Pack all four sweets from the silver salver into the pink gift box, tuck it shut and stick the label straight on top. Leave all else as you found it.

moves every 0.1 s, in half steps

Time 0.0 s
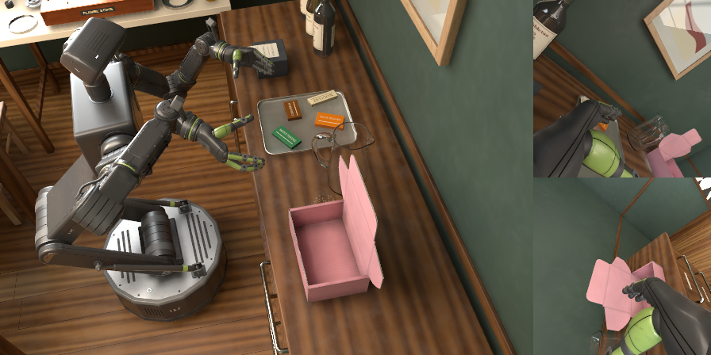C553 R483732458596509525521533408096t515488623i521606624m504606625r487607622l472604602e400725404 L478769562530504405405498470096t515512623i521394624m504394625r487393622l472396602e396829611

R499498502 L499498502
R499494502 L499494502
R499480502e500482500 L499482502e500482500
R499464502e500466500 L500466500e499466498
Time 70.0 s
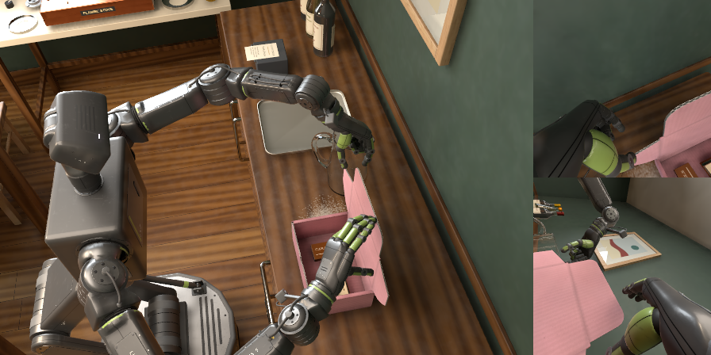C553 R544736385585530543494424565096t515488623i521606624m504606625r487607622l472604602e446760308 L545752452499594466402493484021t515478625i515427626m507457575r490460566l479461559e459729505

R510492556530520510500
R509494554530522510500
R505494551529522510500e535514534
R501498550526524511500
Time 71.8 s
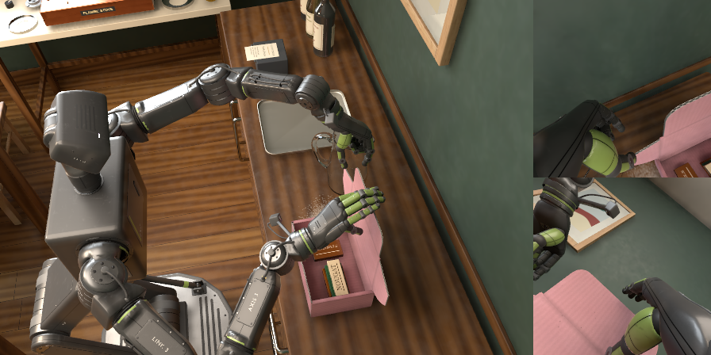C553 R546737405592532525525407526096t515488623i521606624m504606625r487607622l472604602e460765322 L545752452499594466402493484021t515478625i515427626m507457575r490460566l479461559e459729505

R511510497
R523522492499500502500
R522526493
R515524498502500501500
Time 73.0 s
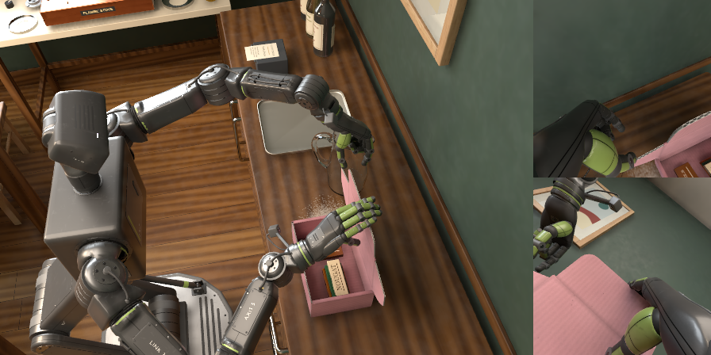C553 R545745402592531525525406524096t515488623i521616620m504606625r487607622l472604602e456771320 L545752452499594466402494484021t515478625i515427626m507457575r490460566l479461559e459729504

R464546495i501479508
R472556497i501476509
R482564497i501473509
R488552499i501481505e484516492
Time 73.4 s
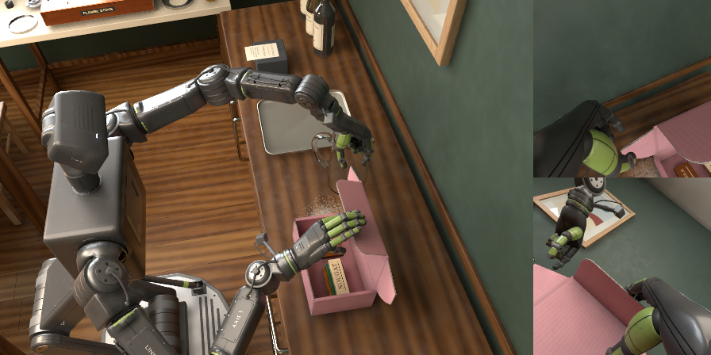C553 R537754401591532525526407525096t515488623i522600626m504606625r487607622l472604602e451775317 L545752452499594466402493484021t515478625i515427626m507457575r490460566l479461559e459729504

R488544499i500490502
R489538501i500497501
R493526502i500499500
R498512501i500498501
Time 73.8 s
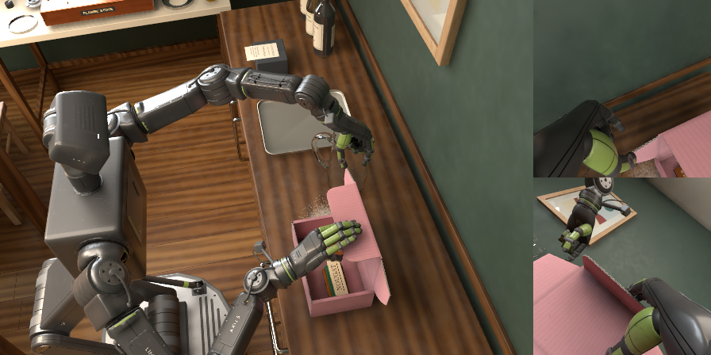C553 R535761401592531525525406524096t515488623i521600626m504606625r487607622l472604602e448778316 L545752452499594466402494484021t515478625i515427626m507457575r490460566l479461559e459729504

R494484500i500497501
R488460497i500498501
R482442491i500499500
R475436483i500501499
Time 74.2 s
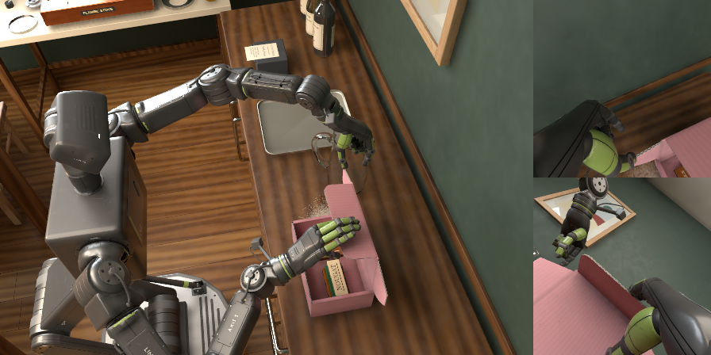C553 R534755400591532525526407525096t515488623i521598627m504606625r487607622l472604602e448774314 L545752452499594466402493484021t515478625i515427626m507457575r490460566l479461559e459729504

R470442473i500504499
R467454460i500507498e470458463
R464466447i500508498e454454455
R466474441i500506498
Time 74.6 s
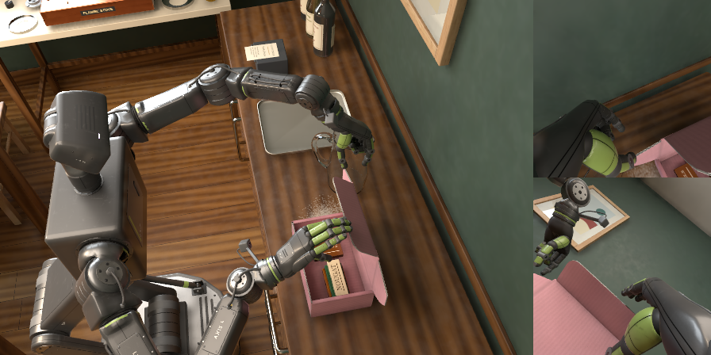C553 R527745391591533525526407525096t515488623i521602625m504606625r487607622l472604602e442765306 L545752452499594466402493484021t515478625i515427626m507457575r490460566l479461559e459729505

R477484461
hold
hold
hold
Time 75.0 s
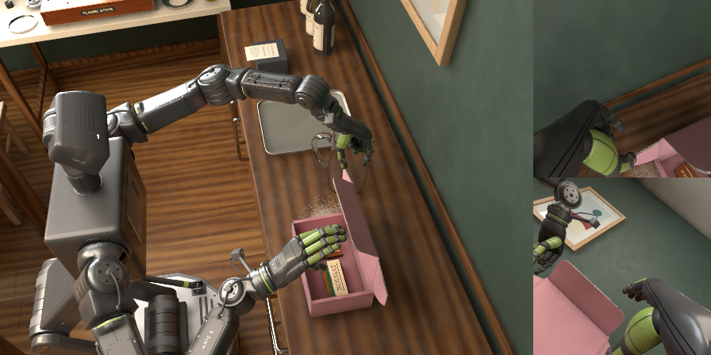C553 R524743386591532525526407525096t515488623i521606624m504606625r487607622l472604602e436762303 L545752452499594466402493484021t515478625i515427626m507457575r490460566l479461559e459729505

hold
R496496501
hold
R496496499
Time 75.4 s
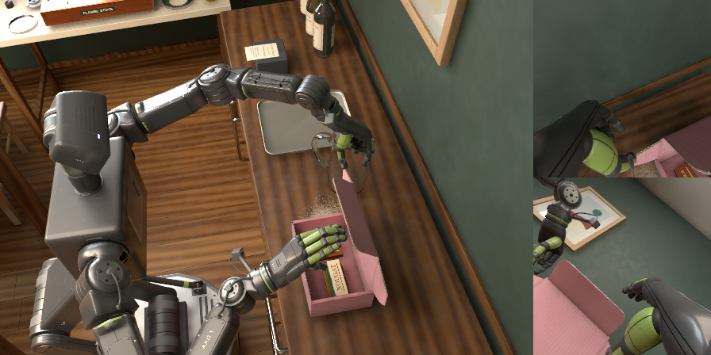C553 R524743386591532525526407525096t515488623i521606624m504606625r487607622l472604602e436762302 L545752452499594466402493484021t515478625i515427626m507457575r490460566l479461559e459729505

hold
hold
hold
Rm500499500
Ri498500500m500485500r500492501l500499501
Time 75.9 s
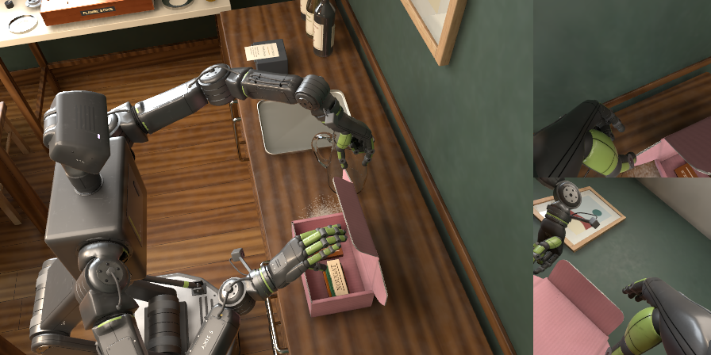C553 R524743386591532525526407525096t515488623i521606624m504606625r487607622l472604602e436762302 L545752452499594466402493484021t515478625i515427626m507457575r490460566l479461559e459729505

Ri496500500m500453485r500462496l502480507
Ri495500500m501445465r502437471l505448498
Rm502458453r502446450l507437471
Rm502482464r502473451l505458452
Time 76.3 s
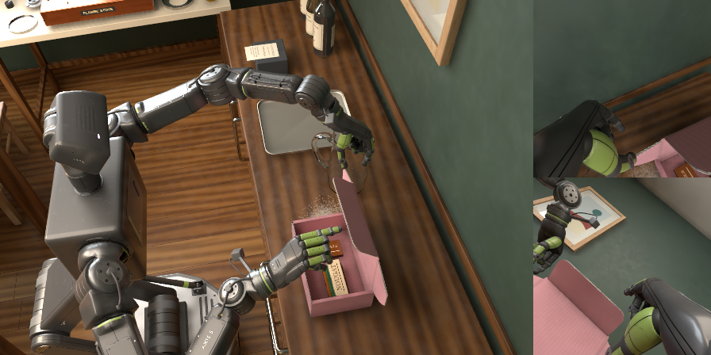C553 R524743386591532525526407525073t515488623i516605624m505546585r489541584l478543589e436762302 L545752452499594466402493484021t515478625i515427626m507457575r490460566l479461559e459729505

Ri499501500r501495472
Rm501498494l500500482
hold
R500490500500500506500t500511501i499488501m500500499r500500499l501500498
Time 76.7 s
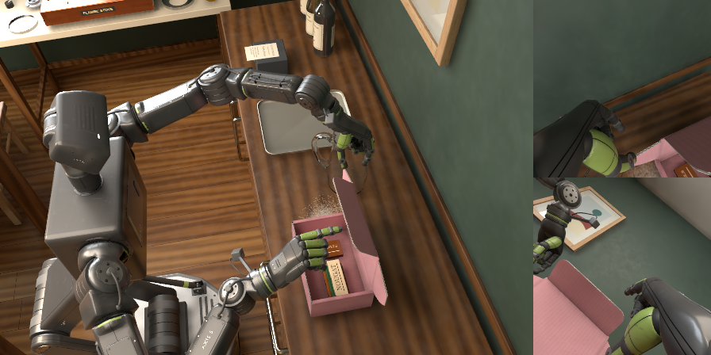C553 R524743386591533525527407525071t515488623i516605624m506543574r490540567l478538561e436762302 L545752452499594466402493484021t515478625i515427626m507457575r490460566l479461559e459729505

R507480496501502519500i500483502
R513470491503502530500t500514501i500484501
R515466490503500534500t500512500i500487500
R518470488503500536500t500513500i500488500
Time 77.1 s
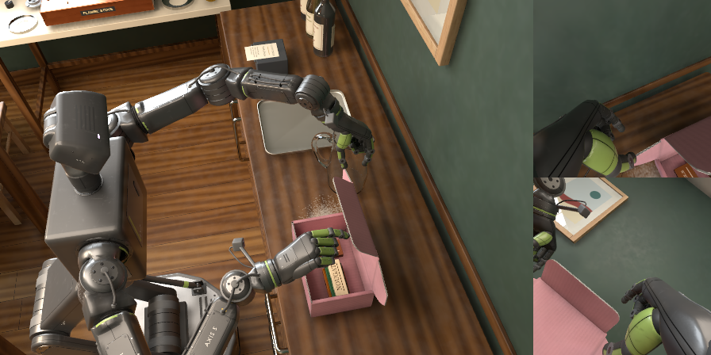C553 R527738384582551525546414523044t515505624i515584625m506544574r490540566l479539560e438755302 L545752452499594466402493484021t515478625i515427626m507457575r490460566l479461559e459729505

R520478489503500536500t500513500i500488500
R521486489503500536500t500512500i500490500
R524492488503500536500t500510500i500495500
R526498486502500538500t500501500i500496500r500500499
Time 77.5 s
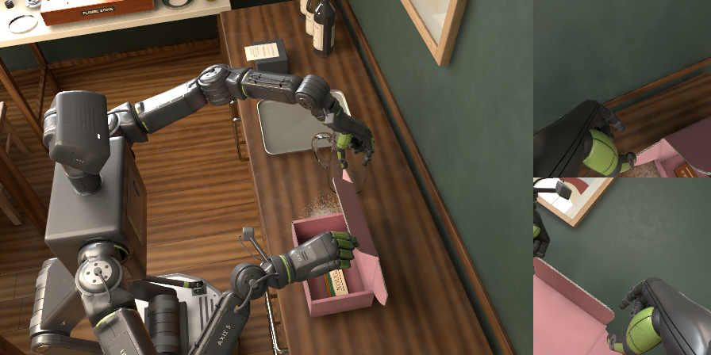C553 R532737381565571527568429521025t515519624i515574625m506544574r490540566l479539560e442749304 L545752452499594466402493484021t515478625i515427626m507457575r490460566l479461559e459729505

R528500487502500538500t501512498i502484497m500500498r500501498l500501498
R528504487503502536500t500502499i500496499m500499500r500501500l500500499
R530508487503502536500t501516497i501486497m500500498r500500498l500501498
R533510486503502536500t499497501i498509502m500500501r500500501l500500501
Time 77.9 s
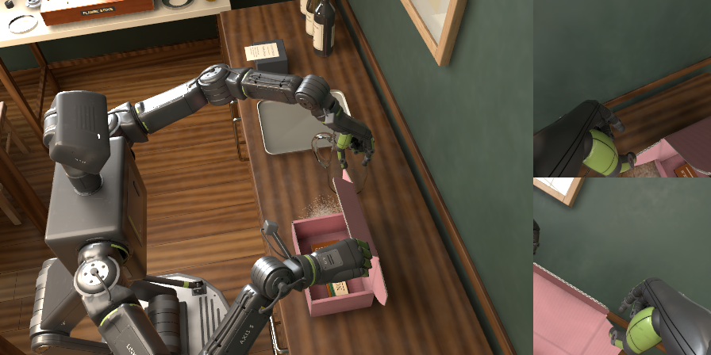C553 R538739377544585529585450519010t516528623i516562624m506543573r490540565l479539558e449746309 L545752452499594466402493484021t515478625i515427626m507457575r490460566l479461559e459729505

R535512486503500536500
R539518485503500536500
R541520486503502536500i500503500
R543524485503502536500
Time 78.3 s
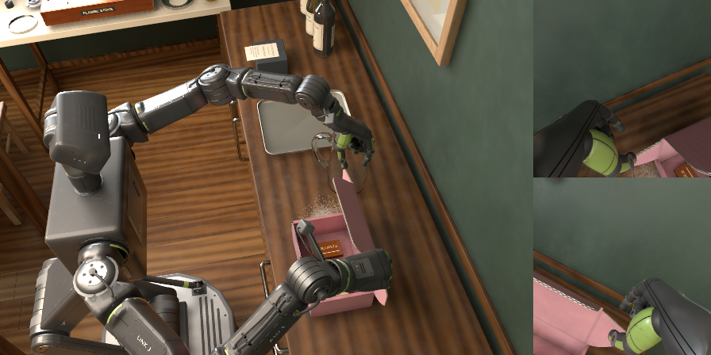C553 R546743374519593532595475518021t515522624i515572626m506543574r490540566l478539560e457743316 L545752452499594466402493484021t515478625i515427626m507457575r490460566l479461559e459729505

R545530485503502536500
R545530485502502532500
R538526487501502527500
R525518492499500518500
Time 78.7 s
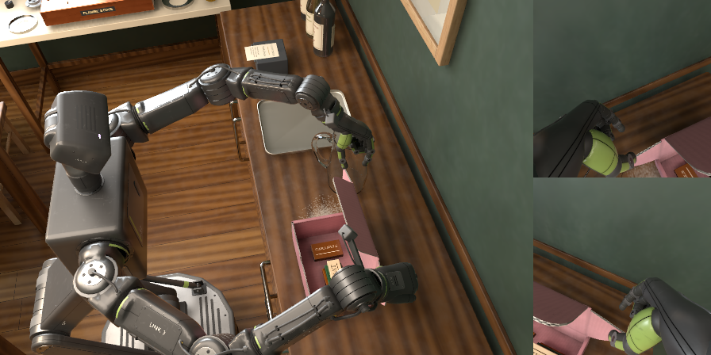C553 R554750371497594535598497517021t515521624i515572626m506543574r490540566l478539560e466740328 L545752452499594466402493484021t515478625i515427626m507457575r490460566l479461559e459729505

R509506496500500508500
hold
hold
hold
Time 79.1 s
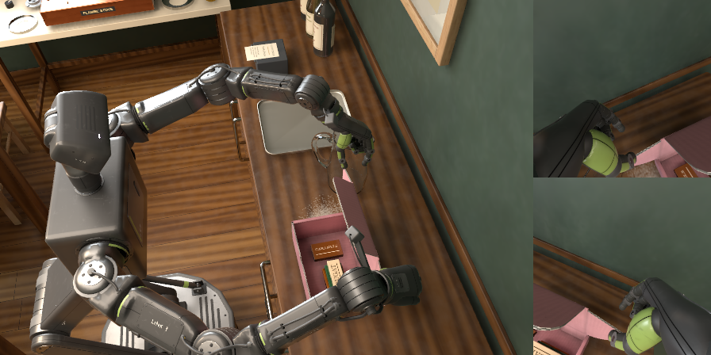C553 R555750370495594535598498518021t515521624i515572626m506543574r490540566l478539560e468739331 L545752452499594466402493484021t515478625i515427626m507457575r490460566l479461559e459729505

hold
hold
R499500504
R499500504
hold
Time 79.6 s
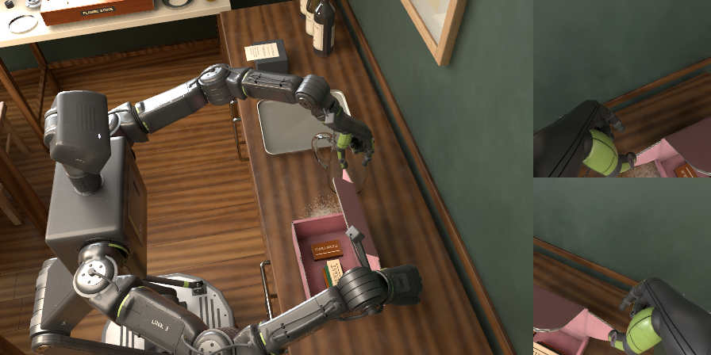C553 R555751371495594534598498517021t515521624i515572626m506543574r490540566l478539560e468739331 L545752452499594466402493484021t515478625i515427626m507457575r490460566l479461559e459729505

hold
R495504513 L486504492500500492500
R493512525e500500500 L476510479502500484500
R490526537e499510498 L483524469503500488500
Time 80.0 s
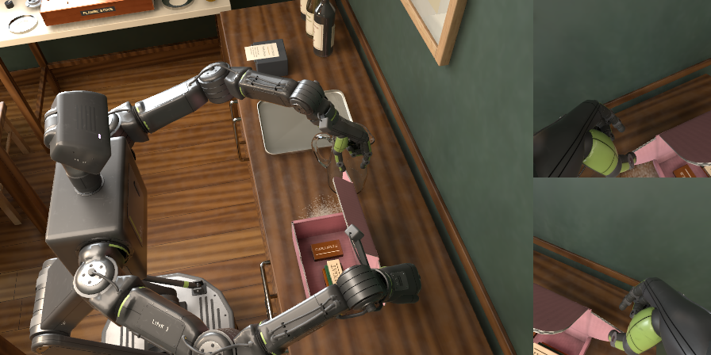C553 R555753373495594534598499517021t515521624i515572626m506543574r490540566l478539560e468740331 L543754450505594467401499484021t515478625i515427626m507457575r490460566l479461559e458730508

R489534543t501506500i500495500 L498534462t500494500i500505500
R491542535 L503542466
R494540521t500506500i500494500 L503542480t500494500i500505500
R495532511t500505500i500494500 L500534492t500495500i500506500
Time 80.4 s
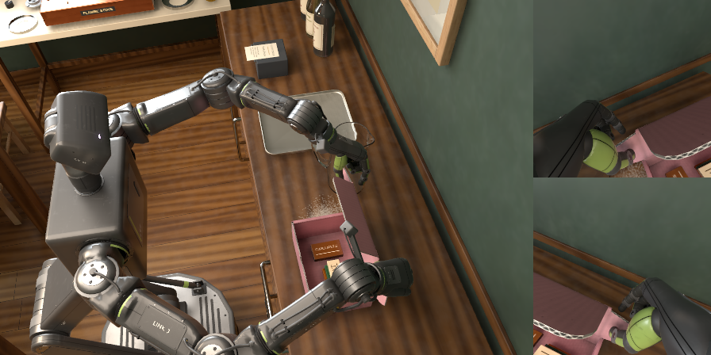C553 R554761379495594534599499517014t515527624i515567626m506543574r490540566l478539560e468744330 L544762443506594468401501484014t515473625i515432626m507457575r490460566l479461559e459734506

R494524509502502501500t500503499i500496499 L497526497499500498500t500499500i500503500
R490514506502504501500t501514496i502486496m500500498r500500498l500500498 L492516498497496497500t500490497i501510497m500500499r500500499
R489510503504508501500t502525491i504477491m500500497r500500497l501500497 L488508499496492499500t502480493i503518493m500500497r500500497l500500498
R487508503508514500500t503528489i504475489m500500497r500500497 L486504498492486498500t502475491i503522492l501500497
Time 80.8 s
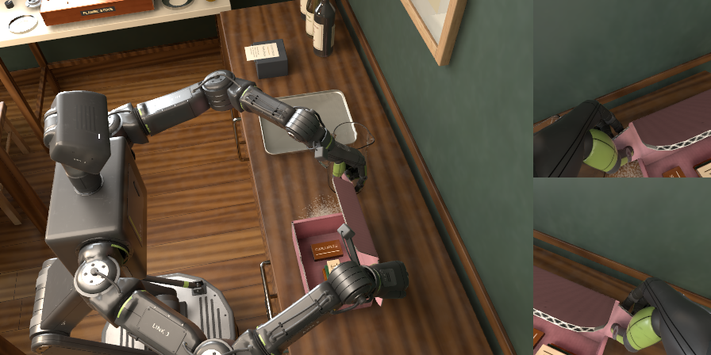C553 R553765381496593536599499514000t515534623i517552622m506544571r490541564l478539558e467747328 L542766442508594466402501481002t515467623i517443623m507456573r490460565l479461559e459736507

R485504500510522501500t503523491i503486493m500500497r500500497l501501497 L488502499488478497500m500500497r500500497e495496511
R484498498515528500500t501514495i500493497m500500497 L485496500486472496500t502486495i501506498m500500497r500500497l501499498
R486496498517530498500t500506499i496501501m500500497r500500497l500500498 L484494500485468494500t502492497i500501500m500500497l501500498
R486494498519532499500t500505499i493502501m500500497r500500497l500500498 L485494500484466492500t501495499i499496502m500500497r500500497l500500498
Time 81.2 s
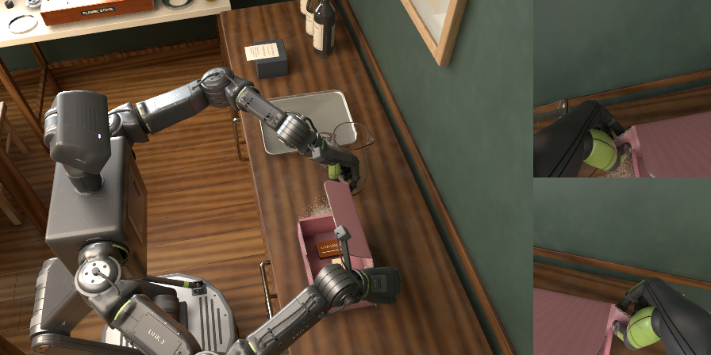C553 R551766380503589545600499495000t515537623i519550621m506544568r490541562l479540555e462749322 L540767442518590460407501462000t515462623i517449621m507456570r490459562l479460556e458736510

R486496498519534499500t502504499i498503501m500500497l500500498 L487496503484466492500t501498500i499495502m500500497r500500497l500500498
R488496499518534496500t502501500i499505502m500500497r500500497l500501498 L487496503484466490500t501500500i499494502m500500497l500500498
R487494501518534494500t501500500i499506502m500501498l500501498 L485496500484466490500t501506501i499491503m500500503r500500503l500501502
R485494500518534494500t500495501i498510503m500500505r500499503l500499503 L486496496485466488500r499500505
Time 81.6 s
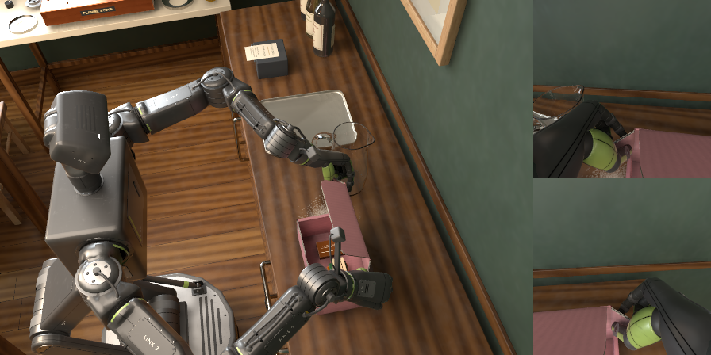C553 R549765380518582554595499470001t515534624i517555624m507544564r490542559l478541553e458750317 L539766442534583456420502440002t514467624i516442624m507456567r490459561l479460554e458738511

R484494504518534494500t500496501m500499506r500499505 L487496495487466488500t501504501i499495501
R488494507517534492500t500496501m500499505r500499505e492502492 L488498491488466489500m499500502r500501504l500500502
R489496510515534491500m500500502r500499505l500500502 L492498492489466487500t500499500m499500502r500501502l500500503e513500468
R491496512514536493500m500500502l501500503 L494498490491464487500m500500502e515500458
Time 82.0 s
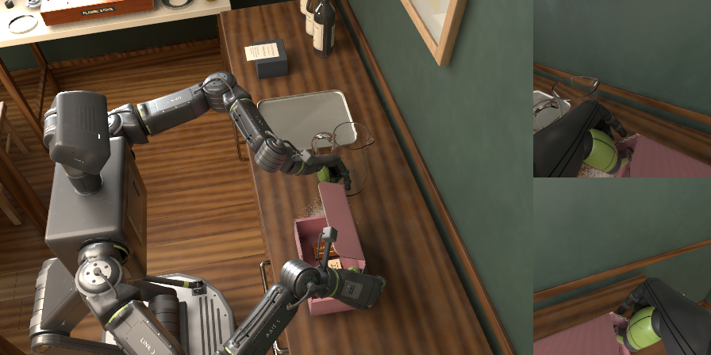C553 R547764380536574557585499447010t514529625i515563626m507543570r490541565l478539557e456751315 L537765440552575460437502422009t515471625i515437625m506456572r490459567l478461557e460738507

R492496516512536493500t501495500i500505500 L497498487490464489500t500505500i500494500m500500502l501500503e517504451
R492496521510530492500t501482499i500517500m500500502l500500503 L500500485493470488500t500519499i499482500m500500502r500500499l501500503e514502454
R494496521511524490500t501469498i499525500m500500502l500500501 L500500485493476486500t500526500i499475500l501500501e510502461
R494498521513520489500t500479499i500521500m500500502r500499501 L500496485491482485500t500520500i500480500e509508467
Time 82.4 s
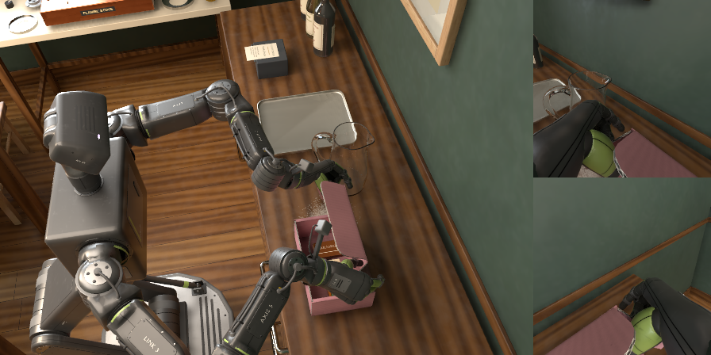C553 R547763383553567553571500430033t515513625i515578626m507544572r490540566l479539560e458753318 L538764438567567468456502410032t515486624i515421626m506456574r490459566l479461561e462739499

R496498522514514487500t500491500m499500502 L502496486492486483500l500500499
R499498520511508490500m499500502 L504496486495490486500r501501500
R499500518506504493500t500502500r500500499 L504498486496496491500
R499500518503500497500m500499502 L503500488m500501501
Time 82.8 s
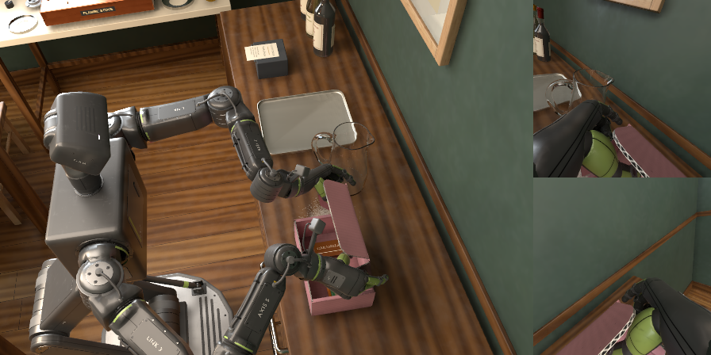C553 R547762385561558553565500424049t515504624i515589626m506545574r490540567l479539560e460756319 L539763435576558471463501407048t515496625i515411625m506456574r491460566l479461560e463740495

R499500518m500498502 L503502490500502500500
R499500518500496500500 L503500490502506501500m500501501r499500500
R497500518498492499500 L503500488500508500500m500501501
R495502519498490501500m501498500 L502500486501508502500
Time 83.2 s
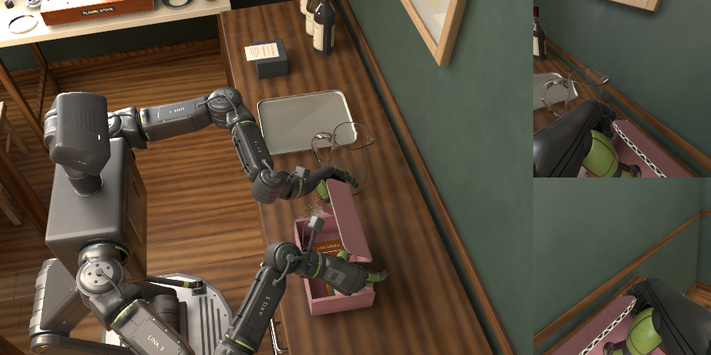C553 R548762388561557555568500426047t515504624i515589626m506544576r490540566l479539560e460756320 L540763433575558468460501408047t515496625i515411625m506456574r490460566l479461560e463741494

R492500521497490503500 L498500483503510505500
R493498519495488505500 L496500482502514507500
R492496514494486507500 L493498488504514507500
R493496504495484505500m500500499 L492496498504516507500m500501499
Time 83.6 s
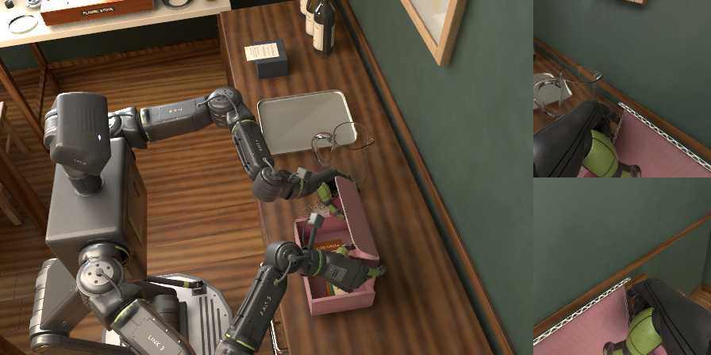C553 R546763391553561558574500432047t515504624i515589626m507543575r490540566l479539560e460755320 L540764430570562464453502412047t515496625i515411625m506456575r490460566l479461560e463740495

R496494493495484505500 L492494508503516505500
R497492479495482503500e481488478 L488492522501518504500
R497488470496482501500e473486470 L484488529501518504500
R495486465496480499500 L483486535504520501500
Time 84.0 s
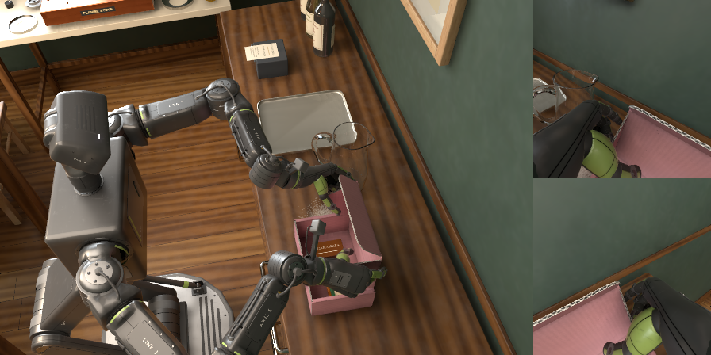C553 R546761387544564563582500443047t515504624i515590626m507543575r490540566l479539560e456753315 L538762434562565456442501419047t515496625i515411625m506457575r490460566l479461560e461739503

R490482466495478495500 L479484534507522496500
R487474463495476486500 L475474533509526488500
R483468462497472481500m500501500 L470466534511528482500e466488566
R483468462496472476500 L470468534513528481500m500499500
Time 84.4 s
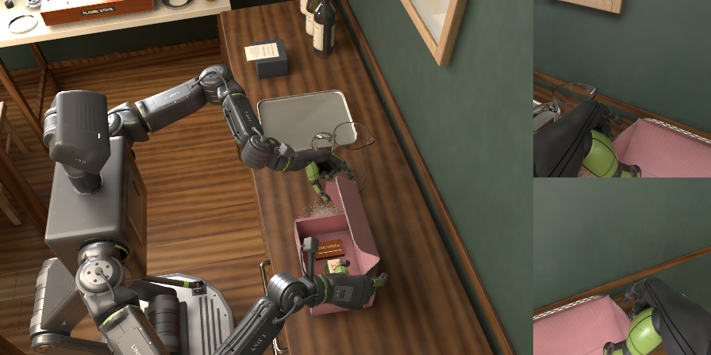C553 R543757379537563568591491459047t515504624i515590626m507543574r490540566l479539560e447752308 L533758440558563449428511432047t515496625i515411625m506457574r490460566l479461560e455738517

R489472464494472476500 L475474531514528479500
R498482468493474473500 L483482533516526479500
R504492470491476473500 L489492534518524478500
R508496471489478472500 L493496533521522476500
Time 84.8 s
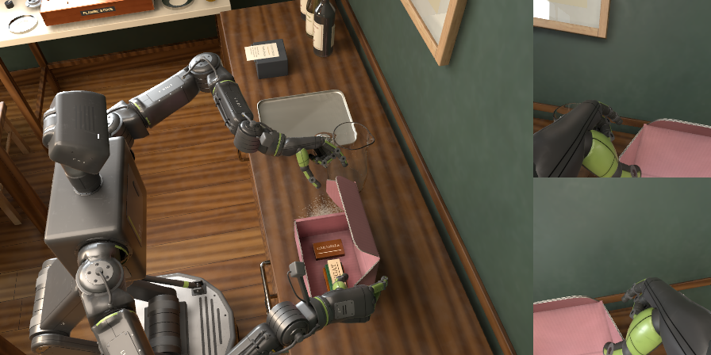C553 R542753372535560572593471478047t515504624i515590626m507544574r490540566l479539560e440752303 L529754447558561445419531449047t515496625i515411625m506456574r490460566l479461560e447739529

R508496471487480470500 L494496531521520476500
R505498474486482467500 L497494528523518477500
R503496480486484467500 L498496524525516477500e477502523
R504498491483486469500 L502498515525516477500e483500516
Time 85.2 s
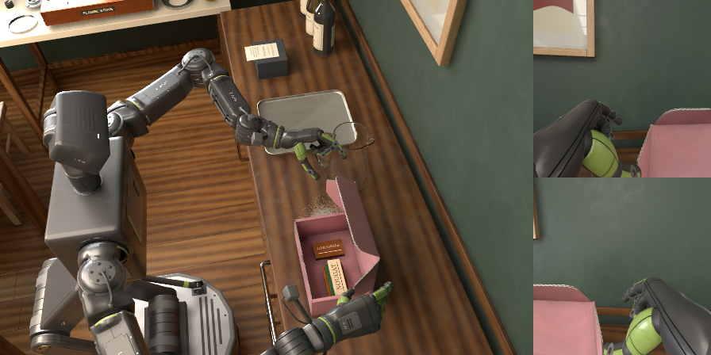C553 R544752366539558571586449495047t515504624i515590626m507544574r490540566l479539560e438753302 L529753452560560447421552468047t515496625i515411625m506456574r490460566l479461560e441740536

R504500501481486470500 L507498506526516478500
R504502509479488472500 L511500499528512479500
R506502516477492471500 L514500495530508481500
R509502521475494471500 L515504490532506481500
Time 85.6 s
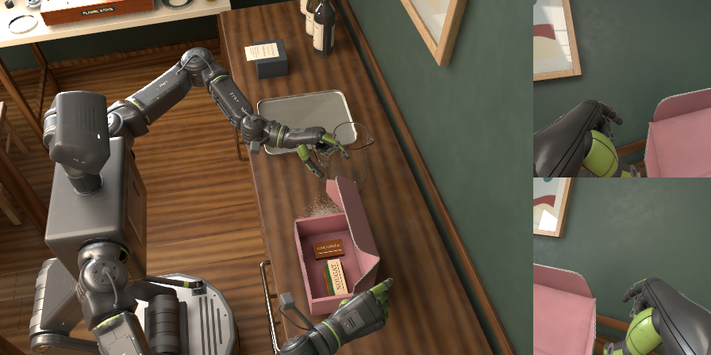C553 R545753367545559567575434509047t515504624i515590626m507544574r490540566l479539560e439758303 L531754453564560453427567485047t515496625i515411625m506456574r490460566l479461560e441741537

R512502526475496471500 L516502486534504482500
R511504528475496471500 L518504480533502484500
R510504532476498473500 L520504480531500483500e524486471
R505502520486500484500 L510504486519500491500
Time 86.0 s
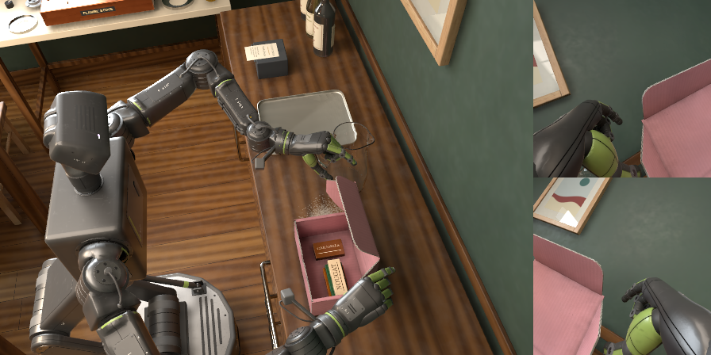C553 R549754372557561555557422526047t515504624i515590626m507544574r490540566l479539560e443762307 L537755449572561468437578508047t515496625i515411625m506456574r490460566l479461560e445739532

L501498496
R495496503
hold
hold
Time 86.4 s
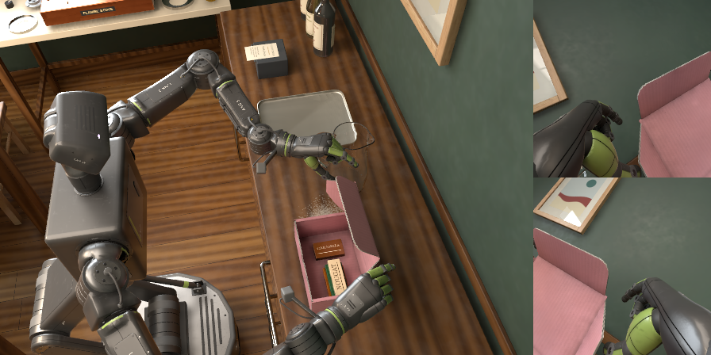C553 R550754373559560554555421528047t515504624i515590626m507544574r490540566l479539560e444762307 L537755448573561469438578510047t515496625i515411625m506456574r490460566l479461560e446738531

hold
R495494517501498502500 L505500489496504499500
R494492531503496503500e509488504 L511500474494508498500
R492492539504496501500e509488504 L514500471494510500500
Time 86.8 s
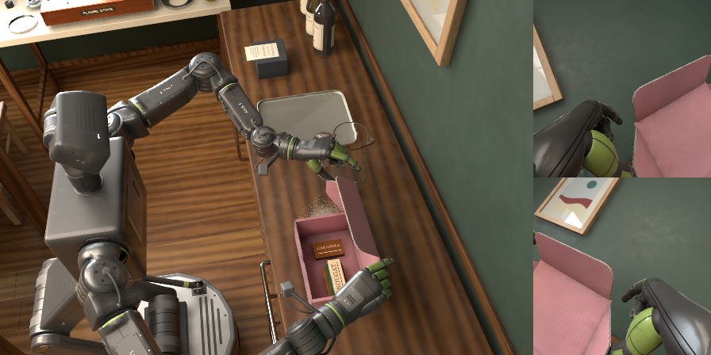C553 R549754377557560556556422527047t515504624i515590626m507544574r490540566l479539560e445761307 L539756444572560465439579510047t515496625i515411625m506456574r490460566l479461560e448740529

R490494537504496501500 L510500470496510501500
R488496536504494501500 L506498469496510499500
R489496534506494500500t501498501i500502500 L504498468494508498500t501502500i500498500
R490500530506494500500 L499502473494506498500
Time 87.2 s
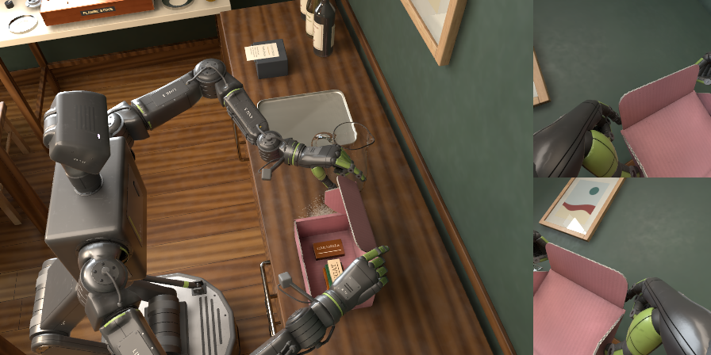C553 R548753384554558560555421527049t514503624i515591626m507544574r490540566l479539560e447761309 L541756437569559458440579511049t514497624i515410625m506456574r490460566l479461560e451742525

R488504524505496497500 L493504480497504497500
R474512512503498495500t502499500 L477512486498502491500t502501500
R460518502503500490500t503497500i500502500 L463520490499500487500t503503500i500497500e498532508
R455520497504500486500t503497500e482514491 L458520495499498487500e494534509
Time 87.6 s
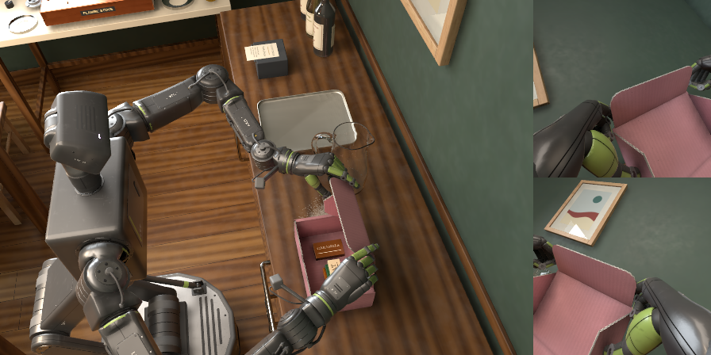C553 R542756386556554563550417526053t514501625i515593626m507544574r490540566l479539560e444764307 L536759434572554457445583512052t514499624i515408625m506456574r490460566l479461560e451747525

R456520495504500486500t503495500i500504500e465552493 L458520495502498486500t503505500i500496500e492538508
R460522494504502486500 L460520496500500485500t503504500e492542506
R464526495504502486500t502497500 L464522497500500485500t502504500e492538506
R468522496503502488500t501500500i500499500 L468522498501500488500
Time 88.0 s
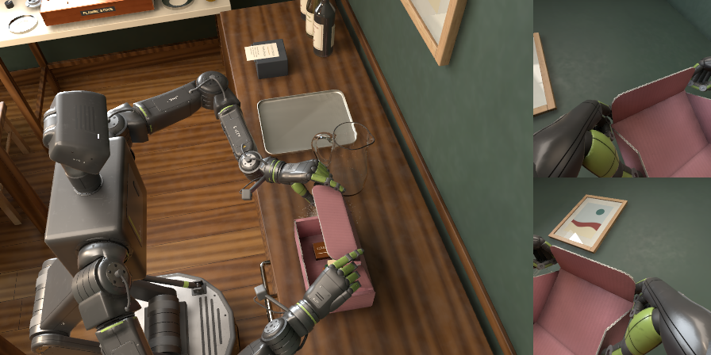C553 R534761385562546563541412524059t516496625i515597625m507544574r490540566l479539560e436776307 L528763433578547458454588512059t516504624i515403625m506456574r490460566l479461560e449755527

R468524496502500492500t500505501i500495501m500500499 L468524498503500490500t501503499i500499500
R467522493497498497500t500504501i500495501 L466524497504502499500t501502500
R465524493491494504500t500501500i500498501 L466524497508506508500
R465522493485492510500t500498499i499500500m500500501 L465520499510508515500t501500500
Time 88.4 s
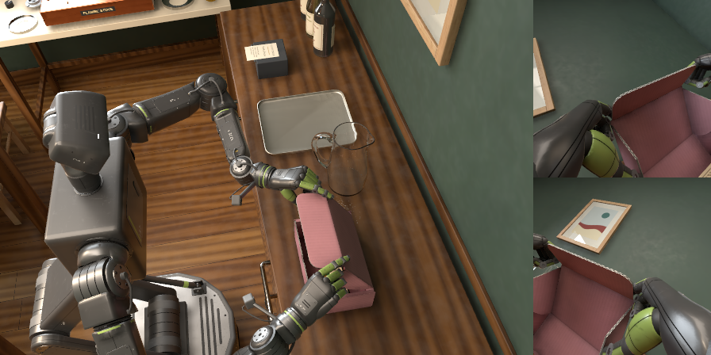C553 R527766383561548563540413528057t515499625i515598625m507544574r490540566l479539560e429783307 L521769433576550458453587517063t516507624i515401625m506456574r490460566l479461560e447758529

R465520493481490518500t500495499i500502500 L463518501511508521500t501501500i500500501
R465518493481490524500t500495499i500501500e486412459 L463518501509508527500t501500500e493452513
R467514493485492527500t501493499i501504499 L467516502506506531500t499504500i500497500
R469514492488496530500t500493499i501506498 L468516502502504533500t499505499i500495498
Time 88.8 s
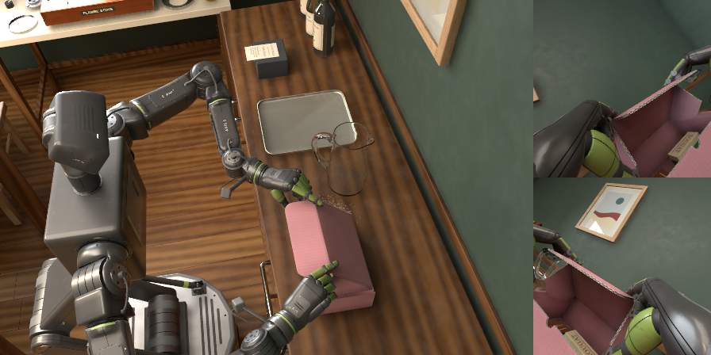C553 R520771381546566559553426541067t515492624i515603624m507544575r490540566l479539560e425767299 L513773433562566458438574525068t516509624i515396624m506456574r490460566l479461560e446750532

R471516492492498531500i501506498 L469518500498502532500i500495498
R473516493496500524500 L471520501497500526500
R474520495497502518500i500500501 L475524500495498517500
R475524500501502513500 L478526498495496511500
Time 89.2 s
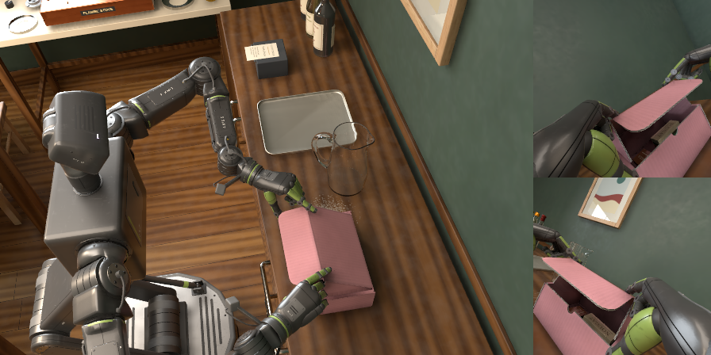C553 R514776379535574557565437542073t515488623i516607623m507544575r490540566l479539560e423758296 L507778432550574456426563522071t515512623i515394624m506456574r490460566l479461560e445746533

R479520501502502509500 L480524499496496509500e503510497
R485514500501502504500 L486514498
R493504502 L494504500
hold
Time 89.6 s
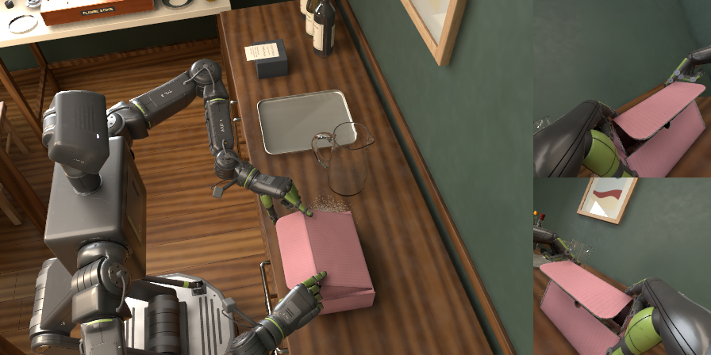C553 R512779379533575558567438541072t515488623i515605624m507544575r490540566l479539560e421755296 L505781432549575456424561521071t515512623i515395624m506456574r490460566l479461560e445748533

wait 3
Ri499501499
Ri499502499
Li500497499
hold
Ri500503499
